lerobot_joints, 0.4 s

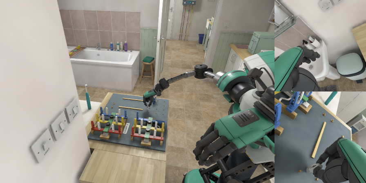R joints 57 78 -57 106 52 -62 54, 529 -409 66, 0 0 -100, 94 -34 0, 0, tips 15 36 125, 16 58 125, 6 43 74, -10 41 66, -21 39 59. L joints 119 58 -55 85 -100 111 -157, 472 346 483, 0 0 -100, -100 0 0, 96, tips 15 12 123, 21 -106 124, 4 -106 125, -13 -107 122, -28 -104 102. Torso joints 250. Base. Camera 707 603 831, -8 -84 -53, -100 9 1
{"right_j1.pos": 57.2, "right_j2.pos": 78.3, "right_j3.pos": -57.2, "right_j4.pos": 105.9, "right_j5.pos": 52.0, "right_j6.pos": -61.7, "right_j7.pos": 54.1, "right_grip.pos": 0, "right_thumb_x.pos": 14.9, "right_thumb_y.pos": 36.5, "right_thumb_z.pos": 124.7, "right_index_x.pos": 15.8, "right_index_y.pos": 58.1, "right_index_z.pos": 125.4, "right_middle_x.pos": 6.1, "right_middle_y.pos": 43.5, "right_middle_z.pos": 74.0, "right_ring_x.pos": -10.1, "right_ring_y.pos": 40.5, "right_ring_z.pos": 65.9, "right_little_x.pos": -21.5, "right_little_y.pos": 39.3, "right_little_z.pos": 58.9, "left_j1.pos": 118.6, "left_j2.pos": 57.9, "left_j3.pos": -54.8, "left_j4.pos": 85.4, "left_j5.pos": -100.3, "left_j6.pos": 111.2, "left_j7.pos": -156.8, "left_grip.pos": 100, "left_thumb_x.pos": 15.1, "left_thumb_y.pos": 12.0, "left_thumb_z.pos": 123.1, "left_index_x.pos": 21.1, "left_index_y.pos": -105.7, "left_index_z.pos": 124.2, "left_middle_x.pos": 4.0, "left_middle_y.pos": -106.2, "left_middle_z.pos": 125.3, "left_ring_x.pos": -12.5, "left_ring_y.pos": -106.9, "left_ring_z.pos": 121.5, "left_little_x.pos": -28.1, "left_little_y.pos": -104.4, "left_little_z.pos": 102.2, "t1.pos": 249.7, "forward.pos": 0.0, "left.pos": 0.0, "turn_left.pos": 0.0}

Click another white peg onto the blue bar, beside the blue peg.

{"right_j1.pos": 58.5, "right_j2.pos": 78.6, "right_j3.pos": -56.0, "right_j4.pos": 106.4, "right_j5.pos": 54.6, "right_j6.pos": -62.6, "right_j7.pos": 50.4, "right_grip.pos": 0, "right_thumb_x.pos": 16.6, "right_thumb_y.pos": 49.4, "right_thumb_z.pos": 120.6, "right_index_x.pos": 17.8, "right_index_y.pos": 46.4, "right_index_z.pos": 121.4, "right_middle_x.pos": 6.1, "right_middle_y.pos": 43.6, "right_middle_z.pos": 68.8, "right_ring_x.pos": -10.1, "right_ring_y.pos": 40.5, "right_ring_z.pos": 61.5, "right_little_x.pos": -20.5, "right_little_y.pos": 39.3, "right_little_z.pos": 55.9, "left_j1.pos": 118.6, "left_j2.pos": 57.9, "left_j3.pos": -54.8, "left_j4.pos": 85.4, "left_j5.pos": -100.3, "left_j6.pos": 111.2, "left_j7.pos": -156.8, "left_grip.pos": 100, "left_thumb_x.pos": 15.1, "left_thumb_y.pos": 12.0, "left_thumb_z.pos": 123.1, "left_index_x.pos": 21.1, "left_index_y.pos": -105.7, "left_index_z.pos": 124.2, "left_middle_x.pos": 4.0, "left_middle_y.pos": -106.2, "left_middle_z.pos": 125.3, "left_ring_x.pos": -12.5, "left_ring_y.pos": -106.9, "left_ring_z.pos": 121.5, "left_little_x.pos": -28.1, "left_little_y.pos": -104.4, "left_little_z.pos": 102.2, "t1.pos": 249.7, "forward.pos": 0.0, "left.pos": -0.2, "turn_left.pos": 0.0}
